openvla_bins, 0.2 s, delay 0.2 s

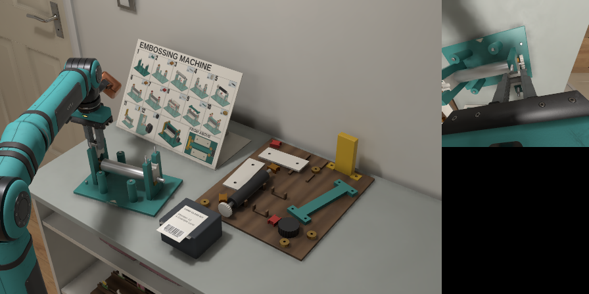R -354 -10 1726, 4 82 58, -91 -21 36, 22. Base. Camera 1117, -3 -81 -58

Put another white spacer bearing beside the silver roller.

128 130 130 128 128 128 0 128 128 128
